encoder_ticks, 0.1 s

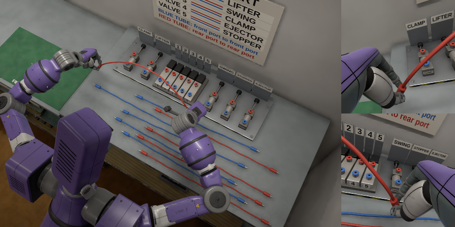R joints 109 48 -67 109 52 -81 77, 599 -151 129, 11 24 -97, 96 -27 4, 2, tips 13 35 125, 16 58 125, 7 45 63, -10 44 55. L joints 98 67 -53 99 65 -70 51, 599 332 132, 11 -24 -96, -96 -29 -3, 2, tips 12 -34 124, 17 -57 126, 7 -45 63, -10 -44 56. Torso joints 359. Base. Camera 14 -446 1482, 36 25 -90, 51 -86 -3
3288,2591,1286,3284,2643,1122,2927,2,13,35,125,16,58,125,7,45,63,-10,44,55,3167,2809,1448,3180,2788,1254,2626,2,12,-34,124,17,-57,126,7,-45,63,-10,-44,56,359,0,0,2048

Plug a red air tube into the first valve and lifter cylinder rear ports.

3273,2567,1295,3306,2627,1162,3041,0,15,46,121,17,48,121,7,45,62,-10,44,55,3151,2818,1454,3211,2818,1307,2716,0,15,-47,120,19,-45,121,7,-45,63,-10,-44,56,359,0,0,2048
